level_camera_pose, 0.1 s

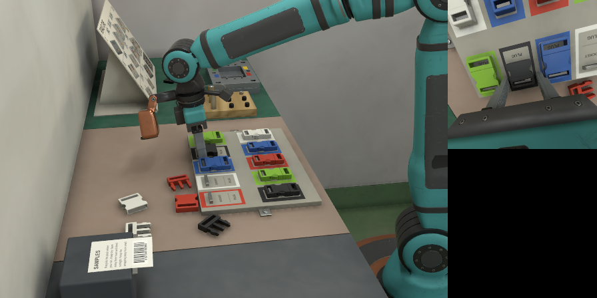R -61 586 1118, 14 99 2, 14 0 -99, 56. Camera 614, 0 47 88, 100 1 0
R485647529514599502514500401056

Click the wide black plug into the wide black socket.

R485643529514599502514500401056
